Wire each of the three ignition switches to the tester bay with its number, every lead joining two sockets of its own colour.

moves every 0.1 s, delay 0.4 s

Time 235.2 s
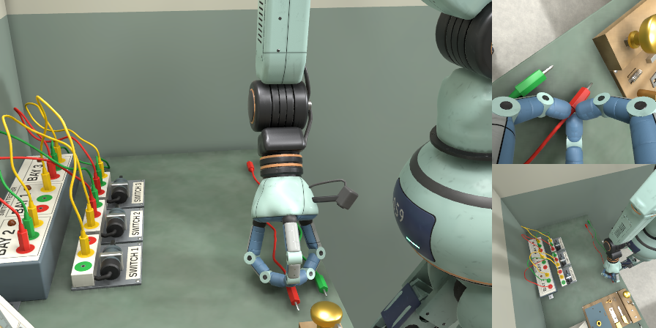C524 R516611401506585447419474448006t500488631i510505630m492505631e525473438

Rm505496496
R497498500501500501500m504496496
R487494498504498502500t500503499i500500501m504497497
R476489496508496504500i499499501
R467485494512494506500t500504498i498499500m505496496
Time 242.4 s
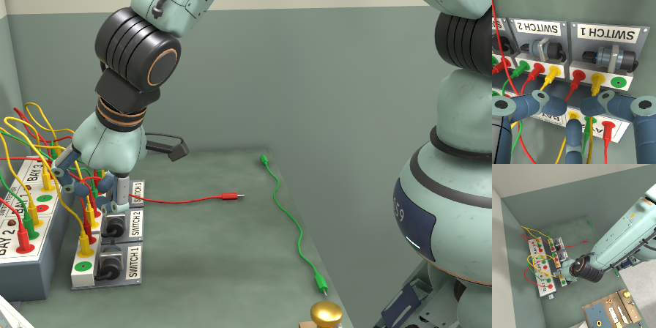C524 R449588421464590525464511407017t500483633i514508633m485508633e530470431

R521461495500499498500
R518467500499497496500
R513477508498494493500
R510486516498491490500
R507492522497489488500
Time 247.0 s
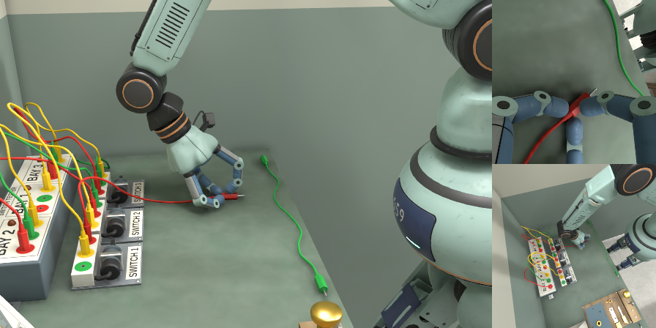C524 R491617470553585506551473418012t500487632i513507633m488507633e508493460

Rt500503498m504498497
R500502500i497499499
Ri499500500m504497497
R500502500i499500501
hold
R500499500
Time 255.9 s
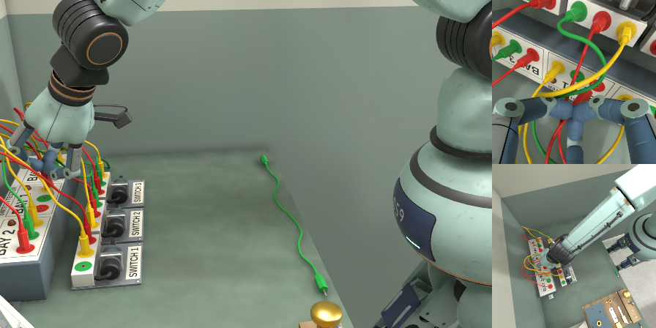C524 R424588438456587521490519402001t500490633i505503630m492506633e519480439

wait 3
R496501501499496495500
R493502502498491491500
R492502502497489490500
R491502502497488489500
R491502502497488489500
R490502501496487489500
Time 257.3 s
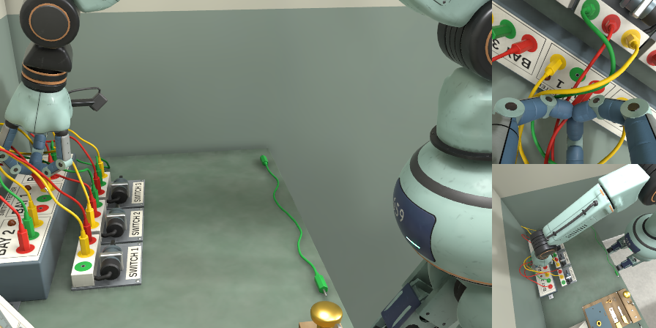C524 R419589438476597506521511403001t500491633i505503630m492506633e510491444

hold
hold
R500500500
hold
R501500499501500504500
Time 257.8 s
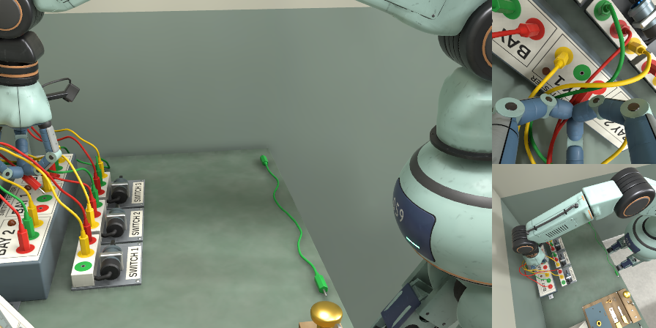C524 R416590438491600499538502408001t500491633i505503630m492506633e504502446

R504501497502500510500
R507500495502500514500
R508500495502500516500t500506496m508494494
R507501495502500517500
R507501495502500517500
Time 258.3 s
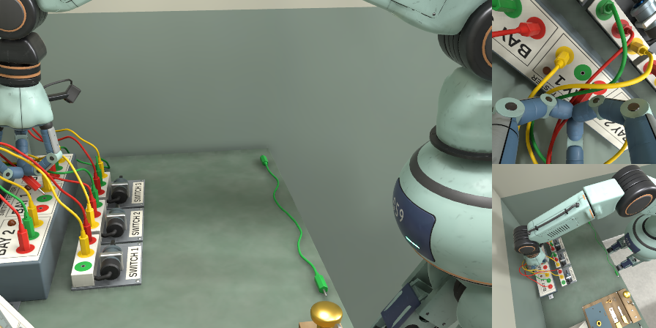C524 R416591438484599500538506408001t500490633i505503630m492506633e507497445

R507501496503500516500
R505500497503500514500
R504501495501500512500
R502503494500500508500
R499503495500500504500
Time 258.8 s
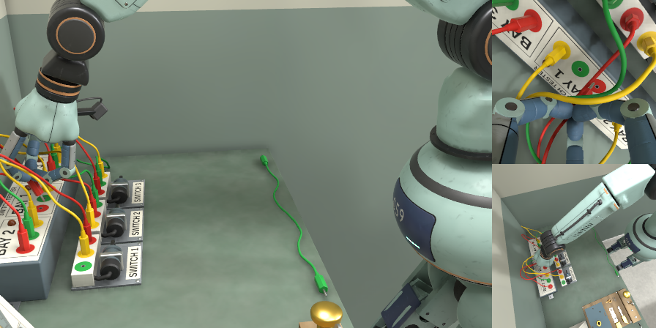C524 R420591436452588504533523408001t500491633i505503630m492506633e516482443

R498504498
R497503499
R499502500500500499500
R501502500500500497500
R503501501500500493500
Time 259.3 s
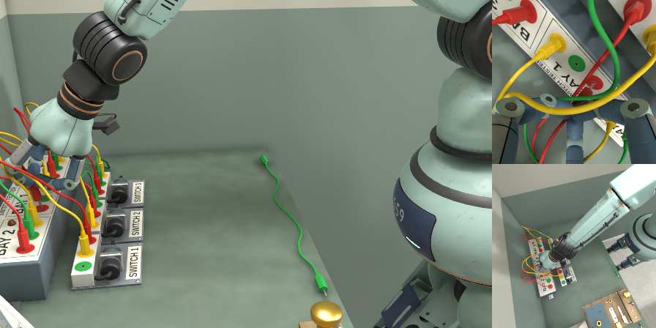C524 R420592434443582504530526408001t500491633i506503630m492506633e517481441

R505501501499500490500
R505502500498500490500
R504503500498500492500
R503502500499500495500t500505497i497498498m507495495
R501501500i498499499m506495496
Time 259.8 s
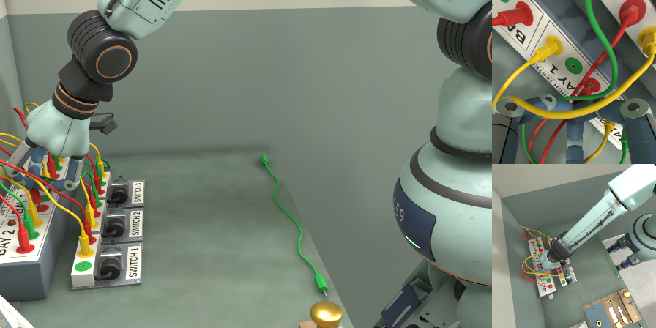C524 R421593434453588504533522408001t500491633i505503630m492506633e517482442

Ri497498498m507494495
Ri497499498m506495495
Ri496498498m507494495
R500501500t500506496i496498497m508494494
R500504500t500508495i493496495m510493492
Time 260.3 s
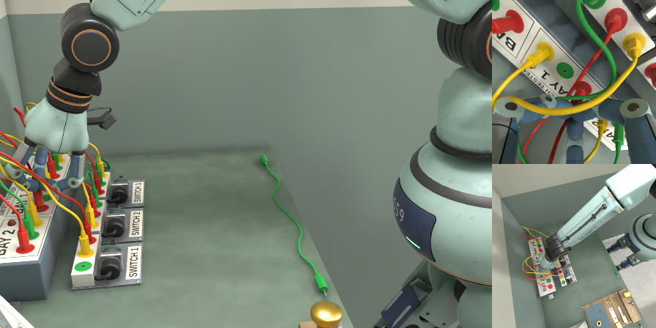C524 R422593433458591502534518408001t500490633i505503631m492506633e516483442

R500508500t500509494i492496494m512492490
R499511500t500510493i491495493m513491489
R499513500i491495492
R499511499m514491489
R500511499
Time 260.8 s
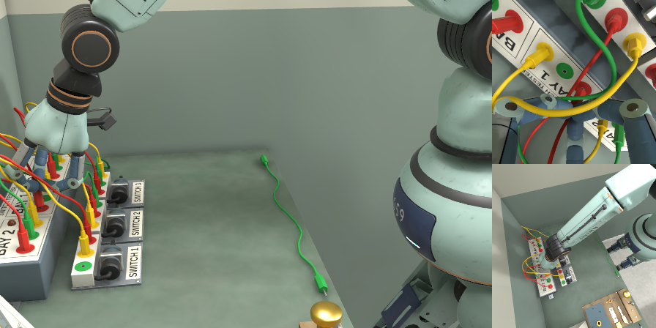C524 R422594434458590502534519408001t500490633i505503631m492506633e515483442

R500510500
R500510501
hold
R500510501
hold
hold
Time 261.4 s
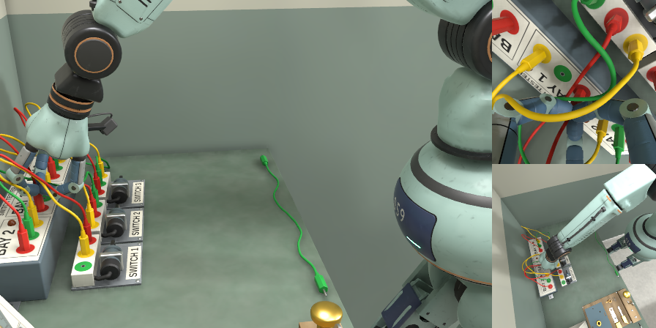C524 R422595433457590502534519408001t500490632i505502630m492506633e515484442

R500505501t500510494i492496494m512492490
R500500501t500504497i498499498m506495494
R500498501t500496499i506504501m498500498
R500496500t500493500i509505502m494502499
R503489500t500493501i508505503m493502500
R507483500i505503502
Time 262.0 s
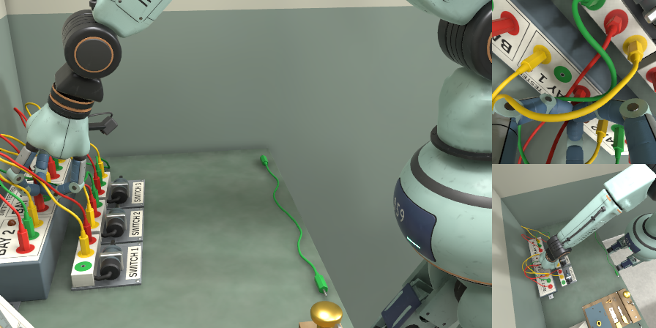C524 R422595434458591502534519408001t500490632i505503630m492506633e515484442

R513474499t500499500m498501501
R518466498
R521467498
R521471499
R524469500
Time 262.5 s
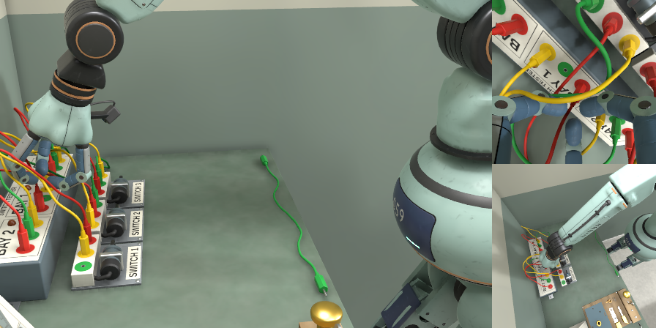C524 R425588434458591502534519408017t500483632i514508632m485508632e520478443

R529463500
R533461499500501499500
R533465498499502497500
R532476496496505494500
R533484494494509492500
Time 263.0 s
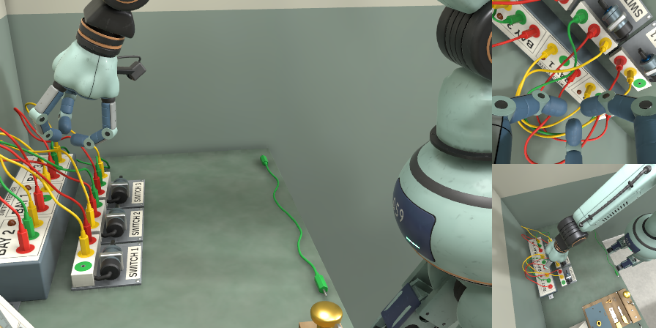C524 R438569434457590502534519408017t500483632i514508632m485508633e536463444

R533491493493511490500
R533495493492513489500
R532498493491513489500
R533502493491513489500
R533508493491513488500
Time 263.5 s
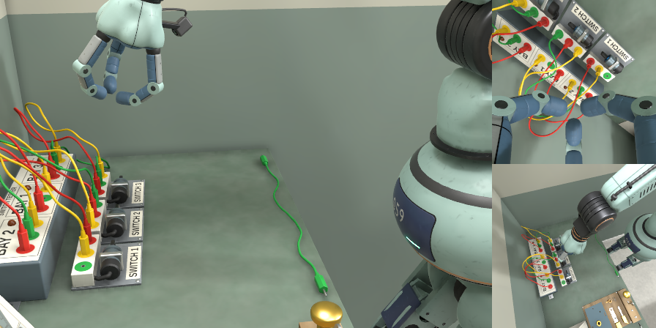C524 R457557432467595500524508403017t500483632i514508632m485508633e551454446

R533515492491513488500
R532520493492512489500
R532523493492512489500
R533524493491513489500
R533523494491513489500
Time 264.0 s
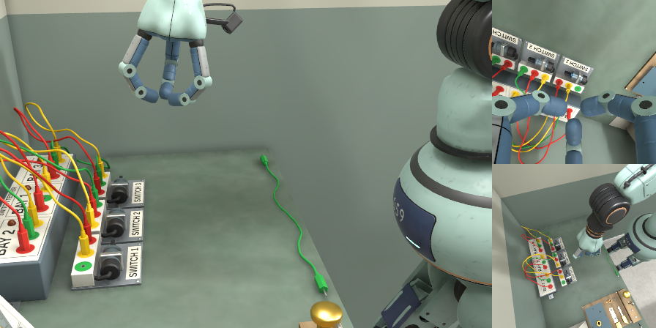C524 R476560428487599490499490401017t500483632i514508632m485508633e557451447

R533523494492512489500
R534524493492512489500
R534524493491513489500
R533525493491513489500
R532527494492512489500
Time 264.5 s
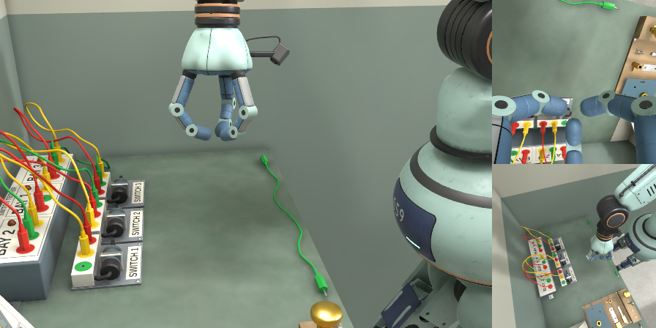C524 R495572424503597476473478406017t500483632i514508632m485508633e556452448

R531529494492511490500
R528531495493510491500
R526532495494510491500
R521528496495508493500
R516522497496506495500
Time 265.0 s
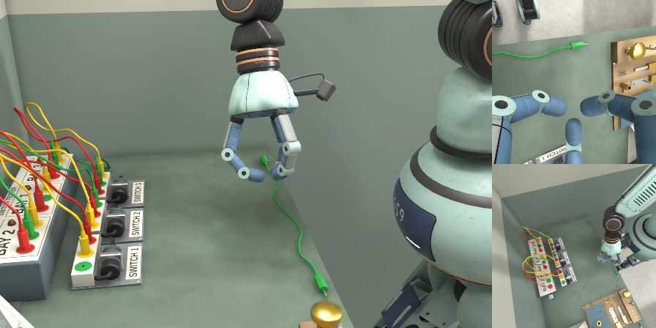C524 R513587420514590460447473420017t500483632i514508632m485508633e548455449

R509512499
R503504500
R500500500500500500500
R500500500
R500502499
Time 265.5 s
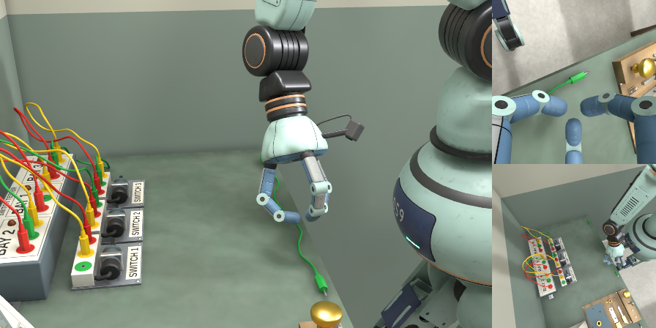C524 R523599418519585451434474430017t500483632i514508632m485508633e536463449

R503510492
R506519485
R508526481500501500500
R508528480
R505524485
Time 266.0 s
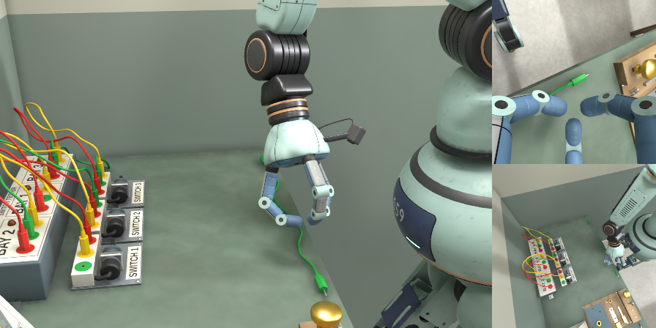C524 R524601417519585451434474430017t500483632i514508632m485508633e534464448

R502518492
R501513497
R501508500
hold
R500501500
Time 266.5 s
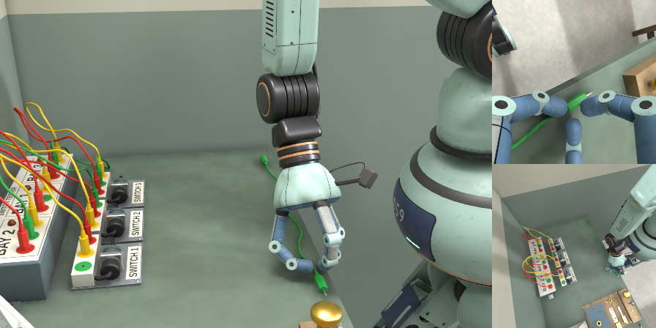C524 R527615408518585450433474430017t500483632i514508632m485508633e523475441

hold
hold
Rt500501501m501499500
R500501501t500505500m504498500
R499501502t500505500
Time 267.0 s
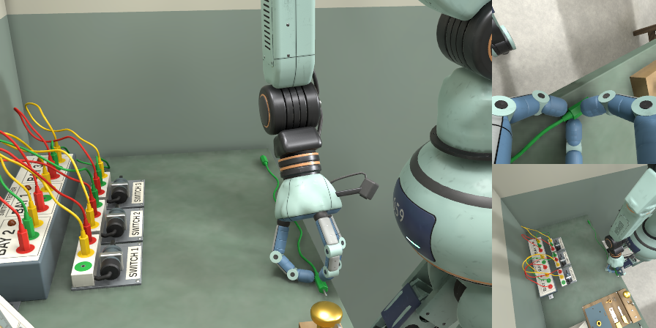C524 R527617408518585450433473430017t500483632i514508632m486508633e521477441

R499502502t500505500m501500500
Rt500504500m499500499
R500502500t500500499i498499499m502498498
Rt500502498i494496498m506496497
R500499500i494496497
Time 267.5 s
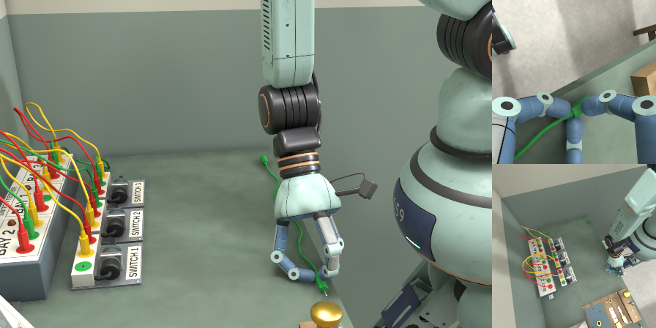C524 R527617409518585450433473430013t500488633i515509632m489507633e521477441

R500494500i495497498
R500486500t500503498
R500480500i498499499m505497497
R501486500t500504498i497498499
R500495500m506496496
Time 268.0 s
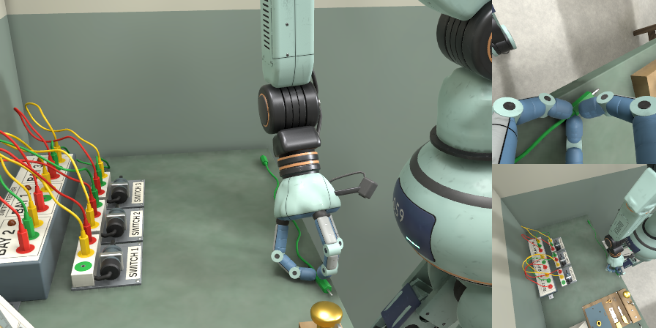C524 R527616409518585450433473430006t500489632i511506630m491506632e522476442

Rt500505498i497498499
Rt500505497m506495495
Ri498499499
hold
hold
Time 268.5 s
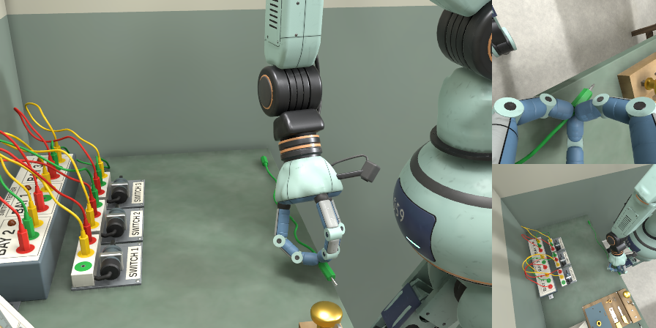C524 R527610409518585450433474430003t500491632i508504629m492506632e527471442

R492496500503499502500
R481492499507498504500
R471487498511496506500
R464483498514496508500
R459481498515496509500
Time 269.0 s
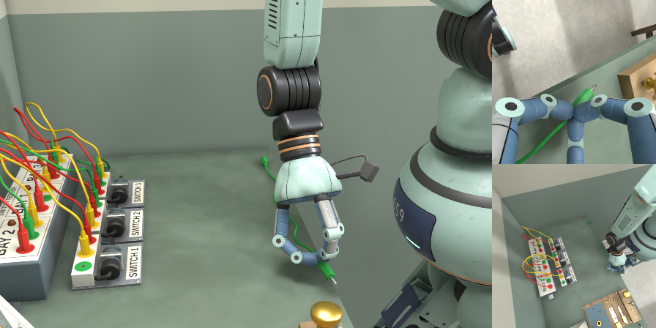C524 R526609409517586452434474430002t500491632i507504629m492507632e528470442

R458481498515495509500
R457481498516495510500
R458481498516496510500t500505497m507494495
R459483499516496510500t500506497i497498499m508493494
R457484500516495510500t500507496i496498498m509493493
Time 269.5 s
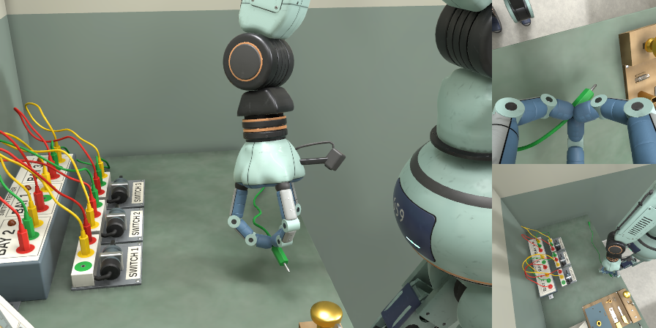C524 R506601408507597475443483419002t500491632i507504628m492507632e538463438

R457486502516495510500m509492492
R456488503516496510500t500507495i495497497m510492492
R456490503516496510500
R456490504516495510500
R456493505516495509500
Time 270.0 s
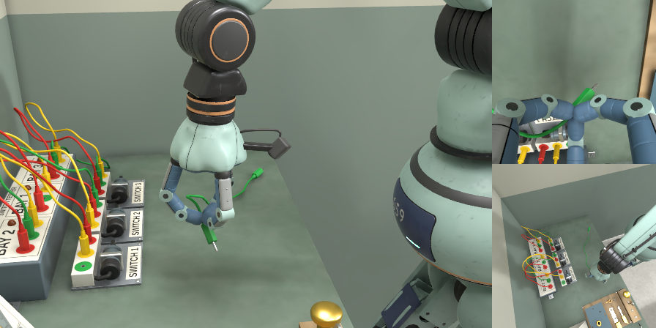C524 R482591408489599504453498412001t500492632i507504629m493507633e539463432

R457497505516496509500
R459505505516496509500
R465514505514496508500
R476522504509497506500
R488527503505498503500
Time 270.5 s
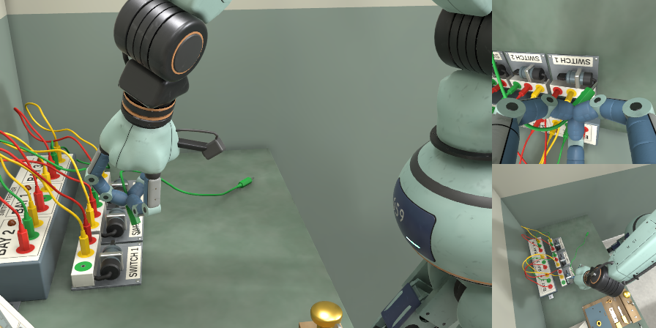C524 R457586410470591530459516410001t500492632i506503629m493507633e531472425

R496525502503499501500
R499519501t500506497i498499499m507493494
R501511500
hold
hold
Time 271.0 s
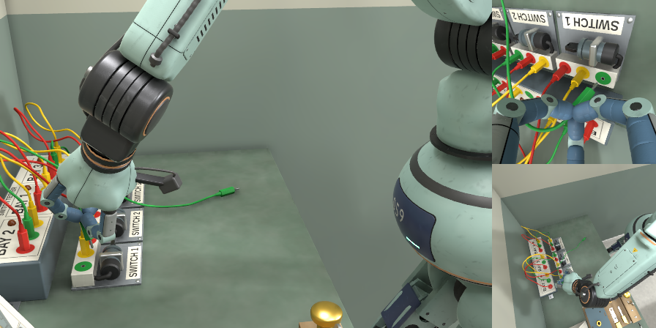C524 R445596412461582541461526412001t500492632i506503629m493507633e522484419

hold
hold
R496502500501500501500
R492504499502500503500
R492504499
R494504499
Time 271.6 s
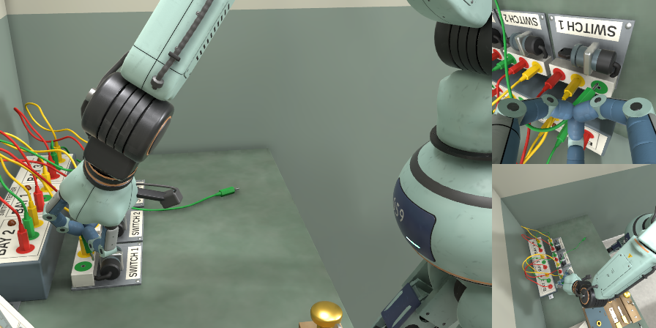C524 R445599412461582542461526412001t500492633i507504629m493507633e521486418

R495504500
R496504500
R499503499499500499500
R502501498497500497500
R504500497493500494500
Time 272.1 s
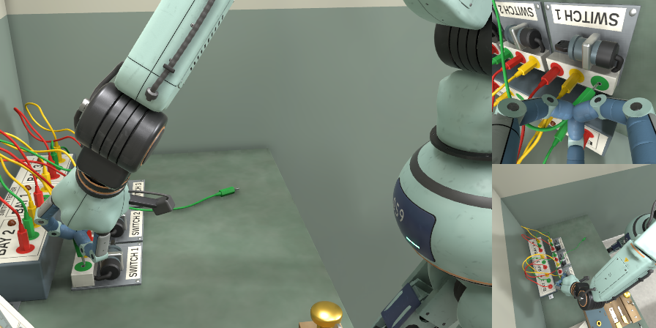C524 R441601412458580543460527412001t500492633i507504629m493507633e519489417

R505501496490500492500
R505502496491500493500t500504497i499500500m505494496
R504502496494500495500m506494495
R502503497496500496500t500506496i498499499m507493494
R501502499i497498498m508493493
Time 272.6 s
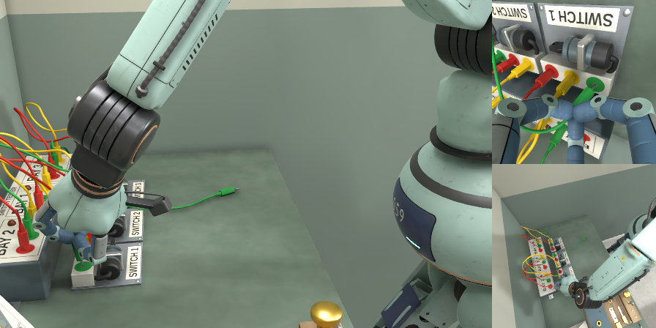C524 R442602410464586537462523410001t500492633i507504630m493507633e519488419

Rt500507495i496498497m509492492
Rt500508495i495497497m510492492
Rt500509494i495497496m511491491
R500503500t500510493i493496494m513490489
R500506500t500511493i492496494m513490488
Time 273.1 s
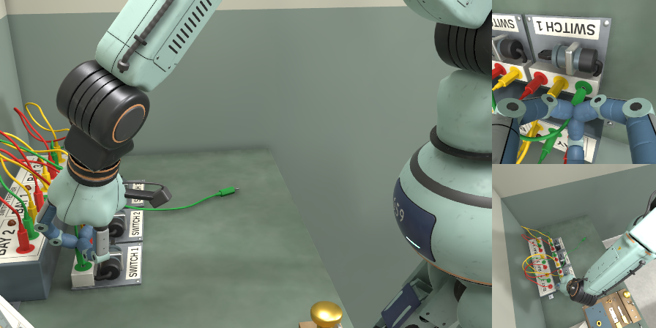C524 R444602409470591530463518409001t500491633i506504630m492507634e519487421

R500510501
R499512501
R499512501
R499511500
R500511500
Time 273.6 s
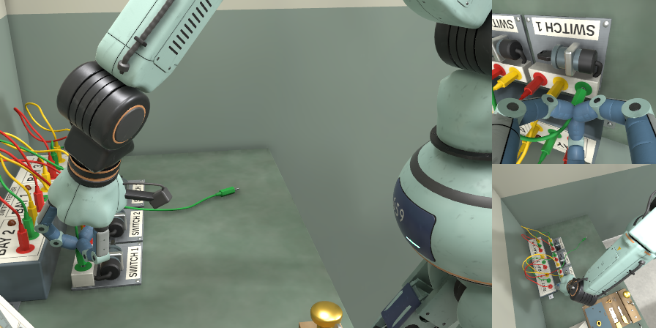C524 R444604409470591530463518409001t500492633i506504630m493507633e518488421

hold
R501510501
hold
hold
hold
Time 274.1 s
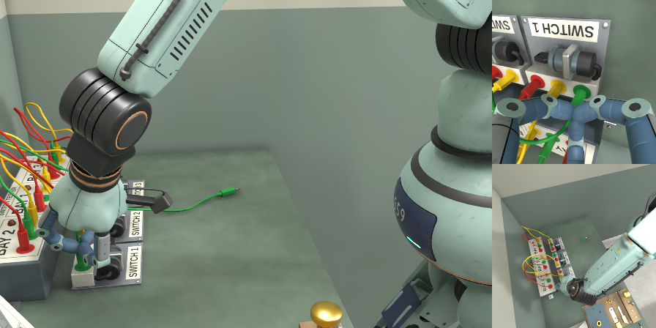C524 R444604409470591530463518409001t500492632i506504629m492507633e518488420

hold
hold
hold
hold
hold
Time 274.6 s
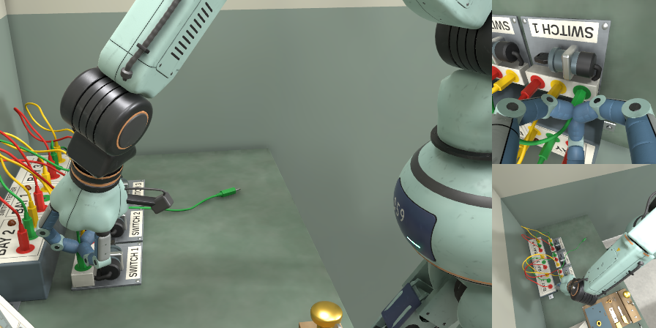C524 R444604409469591530463517409001t500492632i506504629m492507633e518488420

hold
hold
R500505501t500509494i494496495m513490490
R500500501t500503497i499499499m506494495
R500498501t500495499i506503502m497499498
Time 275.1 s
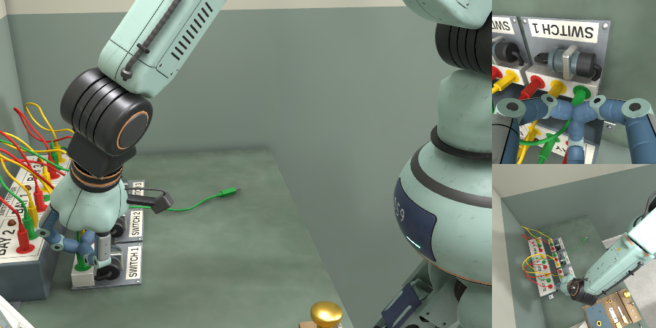C524 R444604409469591530463517409001t500492632i506504629m492507633e518488420

R500496501t500492500i508505503m493501499
R502490499t500492501m492501500
R505483495t500496501m494502501
R510474490i502501501m498501501
R513466486
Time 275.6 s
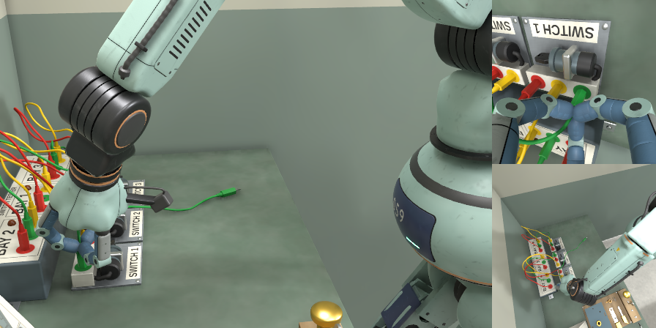C524 R444604409470591530463518409005t500489632i508505630m492507632e518488421

R515465487m501500500
R515470491
R517465490
R520459489
R522455488
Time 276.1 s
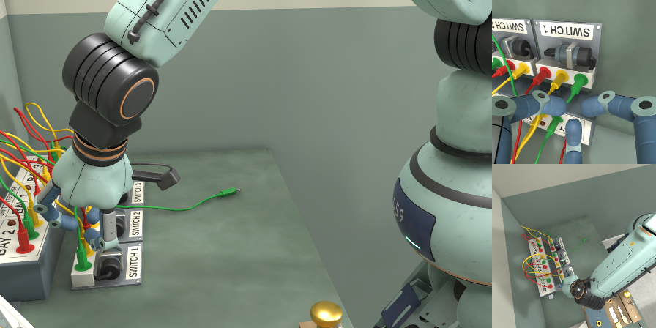C524 R449591405470591530463518409017t500483633i514508633m485508633e526478421

R523454489500501499500
R521460498501503498500
R518470511501506496500
R515480528501510492500
R513489542501513490500
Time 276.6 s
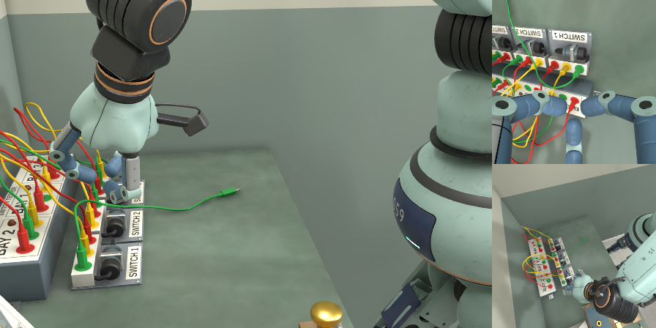C524 R460569399470591530463518409017t500483633i514508633m486508633e540465424

R511501547501514489500
R510511547501514489500
R510521546501514489500
R510527544501513490500
R509531542501512491500
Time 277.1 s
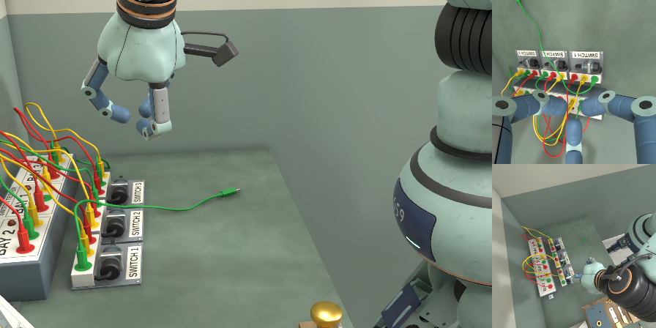C524 R470557415489593535450525417017t500483633i514508633m486508633e544460432

R509532542502512491500
R510532542502512490500
R510532543501512491500
R509533541501512492500
R508533536501510492500
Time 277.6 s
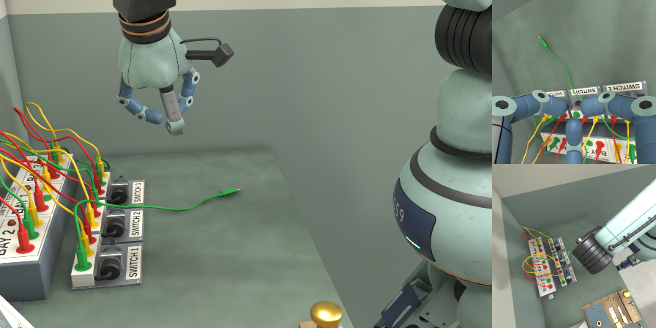C524 R475572439515592536437537432017t500483633i514508633m486508633e534465438

R507534530501509493500
R506534526501508494500
R505530522501506496500
R504523516500504497500
R502512508
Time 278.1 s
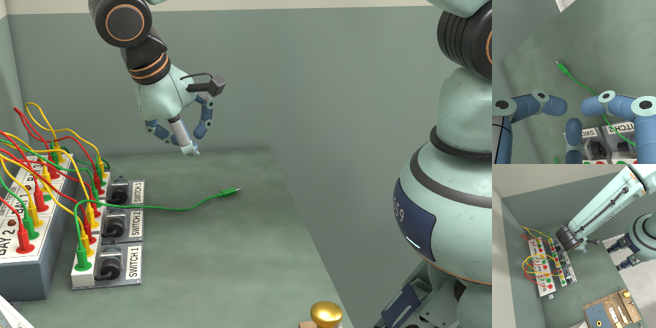C524 R480588458536587533432548445017t500483633i514508633m486508633e520476446

hold
R500500500
hold
R501502500
R507510504500501500500
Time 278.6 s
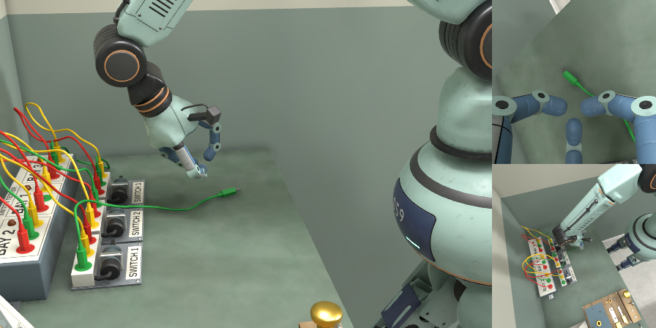C524 R482600467544585530430553452017t500483633i514508633m486508633e514484450

R513519508
R517526511500502500500
R518528511
R514524509500501500500
R508518505
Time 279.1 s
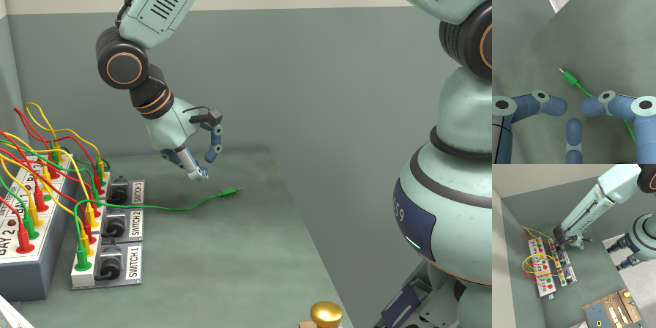C524 R484603468544585530430553452017t500483633i514508633m486508633e513485451

R502513502
R500509500
hold
hold
Ri499500500m501500500
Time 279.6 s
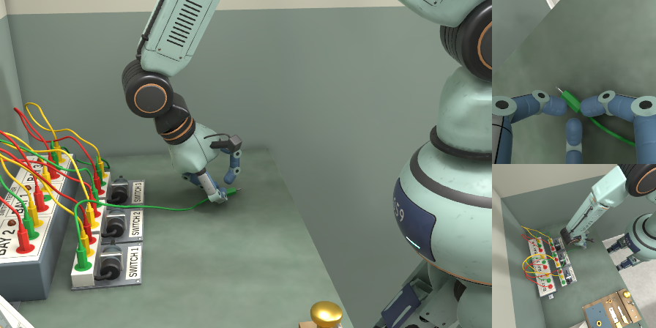C524 R491616473545585529429553453017t500483633i514508633m486508633e510490453

R500501500i496498500m504498500
hold
R500502500i496498500m504498500
Ri499500500m505498500
Rt500503499i497499498m503499498
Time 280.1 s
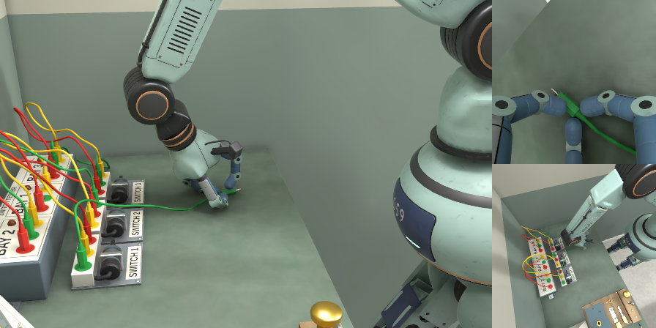C524 R491617473544585529429553453016t500483633i514508632m486508632e510491453

Rt500505497i495498496m504498496
Rt500504498
R501502500t500503499i494497497m505498497
Ri494497496m506498496
Rt500503500i493497496
